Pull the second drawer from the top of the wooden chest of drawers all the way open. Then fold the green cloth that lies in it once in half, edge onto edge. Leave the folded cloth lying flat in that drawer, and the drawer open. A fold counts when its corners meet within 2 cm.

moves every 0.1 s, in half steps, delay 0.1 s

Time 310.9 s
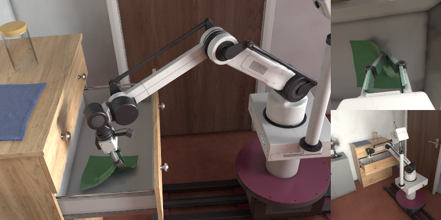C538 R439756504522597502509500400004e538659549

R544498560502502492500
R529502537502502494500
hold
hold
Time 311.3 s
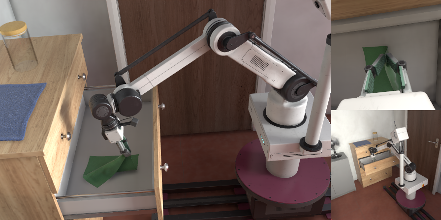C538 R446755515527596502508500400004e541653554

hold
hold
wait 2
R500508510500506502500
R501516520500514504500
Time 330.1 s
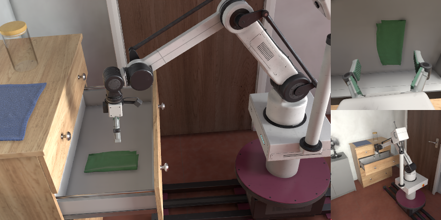C538 R435743536493600498513498401126e555637566

R530482495
hold
hold
hold
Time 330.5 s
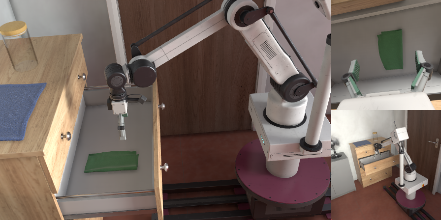C538 R442739535499600500504500400126e558635566

hold
R502514498498504492486
R504532494499506486460
R504554492497512478500
R508568488497514472460
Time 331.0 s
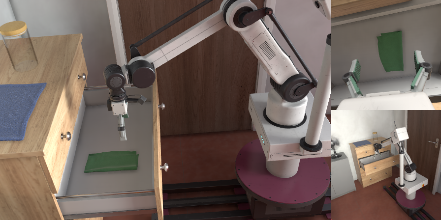C538 R442741535503600499502499400118e556637566

R512578488497518466460
R519586487497518466461
R527600485497514470500
R535610483497510478485
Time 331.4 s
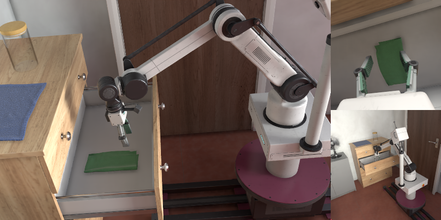C538 R444753533519598497493498400063e545645564

R537606485499508484500
R532588489498506490500
R522566493
R514548495
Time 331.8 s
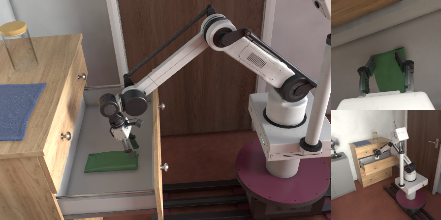C538 R450770530529595495487498401048e538653562

R508538496500500498500
R504534498
hold
R500512500
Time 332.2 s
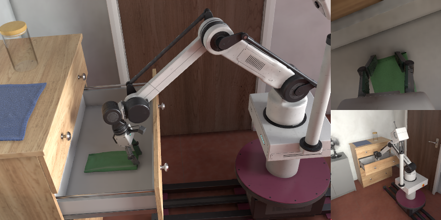C538 R452777530531595494487498401048e536656561

hold
hold
hold
R498506500500500500504
hold
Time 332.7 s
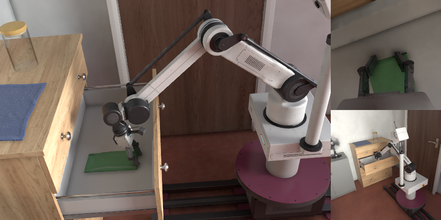C538 R452778530531595494487498401048e536656560

R500506500500498500508
R500506500500496500500
R500506500500496500504
R500506500500496500500
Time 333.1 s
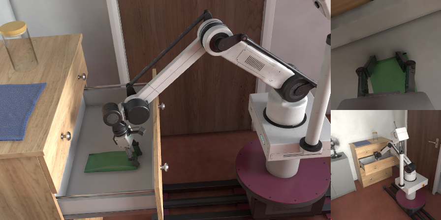C538 R452778530531595494488498401054e535657560

R500504500500496500504
R498504500500496500500
R498504500500496500500
hold
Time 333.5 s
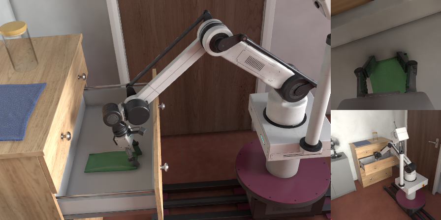C538 R452779530531595495490498401061e535657560

hold
hold
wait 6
R498488500
R496472502500498502507
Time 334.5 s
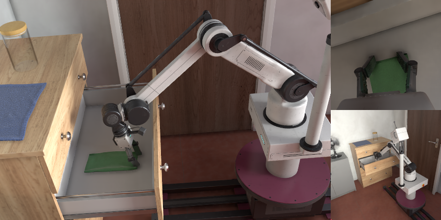C538 R452779530531595495491498400061e535657560

R490454502500498504500
R482440505500496508524
R472426507502494512500
R464410511501492518527
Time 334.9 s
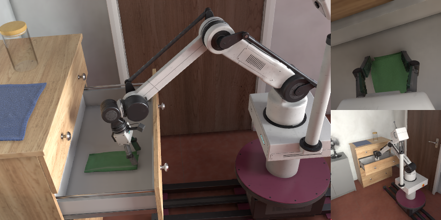C538 R450773530530595496492498400080e537654561

R463396513501490524500
R467388513503490530524
R477388513503488532500
R484394511503488532512
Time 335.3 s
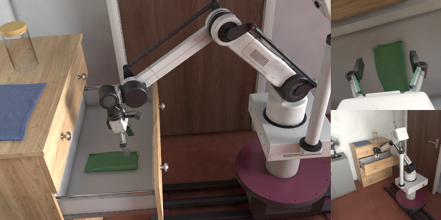C538 R445759531521598497496498400109e545646563

R490412510503490526500
R494434506501492520500
R496462504
hold
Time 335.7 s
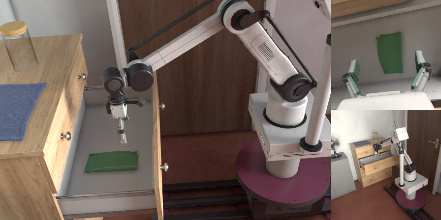C538 R442741533503600500503500400126e555637565

hold
R500500500
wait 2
R502514498500504494486
R504530496498510488460
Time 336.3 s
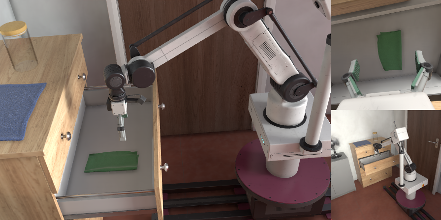C538 R442739534501600500504500400126e557636565

R506552494499516480461
R508566492497520474460
R510576490497522470460
R516582491495522468462
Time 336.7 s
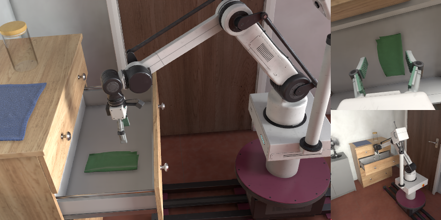C538 R443744533508600499498499400094e551640564

R526598489497518472500
R534610489497514478486
R536608489499510484500
R534594491498508488500
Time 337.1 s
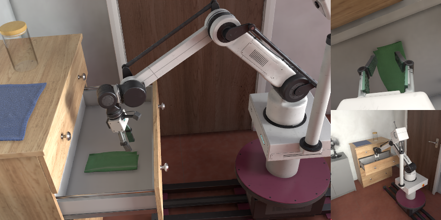C538 R446761531525597495486498401044e542649563

R524570495
R514552497
R508538498
R504534500
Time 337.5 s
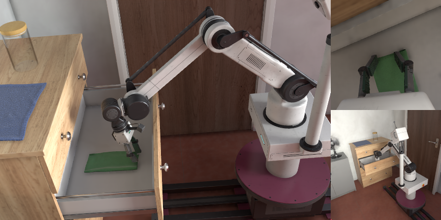C538 R451775530530595493482498402044e537654561

R500524500
hold
hold
hold
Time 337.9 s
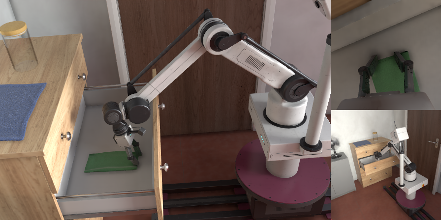C538 R451778530530595493482499402044e536656561

R500508498500498500500
R500508498500496500504
R500508496500494500500
R500508496500492500506
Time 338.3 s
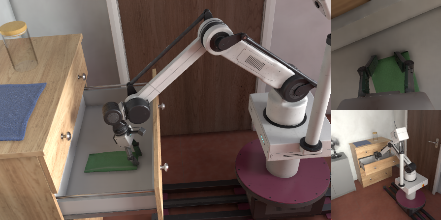C538 R451778530530595494483499401047e536656561

R500508494
R500506494500494500504
R500506494500494500500
R502506494500494500503
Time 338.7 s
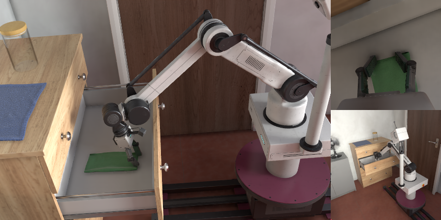C538 R451778529530595495487499401055e536656560

R502506494500494500500
R502506494500494500503
hold
R500506496
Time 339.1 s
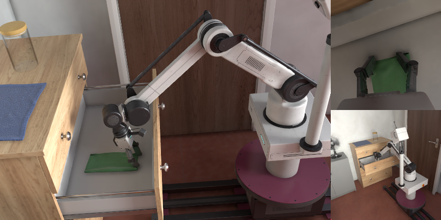C538 R452779528530595496490499401062e536657559

R500506496498498500500
hold
hold
hold
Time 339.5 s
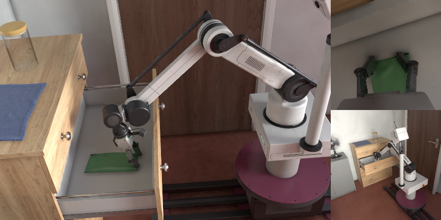C538 R452779528530595496491499400063e536657559

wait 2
R498490500
R494474500500500500506
R488456502500498504500
R482440505500496508522
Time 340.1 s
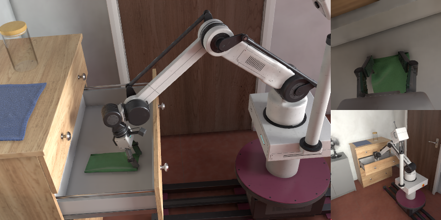C538 R451778528530595496491499400066e536656559

R472424511499494514500
R463408517501494518526
R463394519503492524500
R469388519503490528524
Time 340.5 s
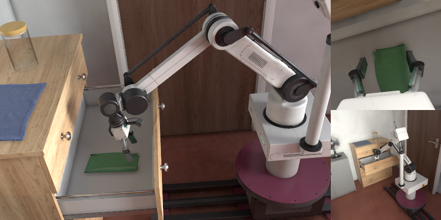C538 R446764530523597497494499400102e540651561

R477388517503488532500
R483394515503488532512
R489412514503488526500
R494434510501492520500
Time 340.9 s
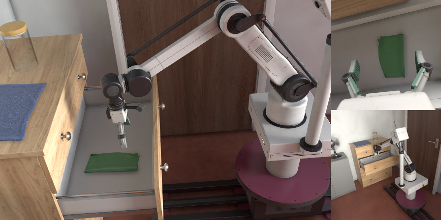C538 R443746533507600500501500400126e551641564

R496462506
R498482502500498506500
hold
hold
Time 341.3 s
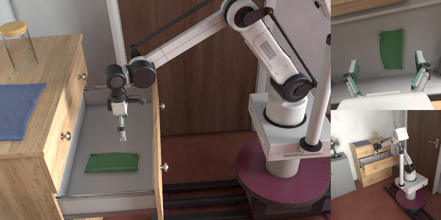C538 R442739534500600500504500400126e557636565

hold
hold
hold
hold
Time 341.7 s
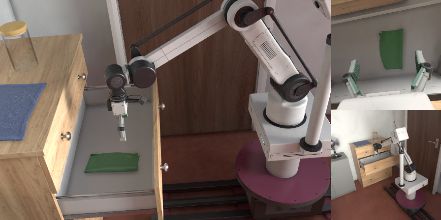C538 R442739534500600500504500400126e557636565

hold
hold
hold
hold
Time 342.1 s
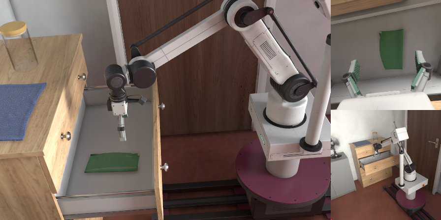C538 R442739533500600500504500400126e557636565

done
